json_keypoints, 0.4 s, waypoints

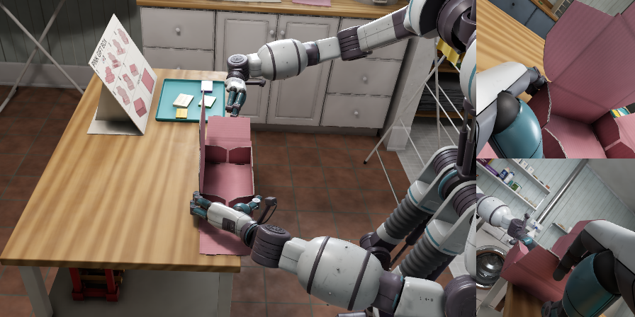R 601 -270 916, 15 70 -69, 5 70 72, 20, tips 21 30 153, 23 86 155, 9 54 92. L 615 82 888, -7 -95 -31, -100 5 6, 119, tips 21 28 142, 31 -142 143, 7 -143 147. Base. Camera 647 1052 1772, -4 -79 -61, -100 1 6
{"right": {"points": [582.9, -355.0, 999.3, 599.6, -284.5, 901.5, 601.5, -256.4, 930.4], "thumb": [21.1, 29.5, 153.3], "index": [22.6, 86.3, 154.6], "middle": [9.0, 54.1, 92.4]}, "left": {"points": [623.1, 195.9, 924.9, 546.0, 85.5, 891.8, 684.6, 78.6, 883.8], "thumb": [21.4, 28.0, 142.3], "index": [30.8, -142.2, 143.0], "middle": [7.4, -143.4, 146.6]}, "base": [0.0, 0.0, 0.000]}

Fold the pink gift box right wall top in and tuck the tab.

{"right": {"points": [582.8, -354.9, 999.0, 599.5, -284.2, 901.5, 601.4, -256.6, 929.9], "thumb": [21.1, 29.9, 152.7], "index": [21.9, 86.4, 154.7], "middle": [8.9, 53.9, 91.9]}, "left": {"points": [621.1, 195.8, 926.8, 544.3, 85.4, 893.3, 682.9, 78.6, 886.0], "thumb": [21.6, 28.1, 143.3], "index": [30.6, -140.8, 144.1], "middle": [7.3, -142.6, 147.4]}, "base": [-0.1, 0.5, 0.000]}
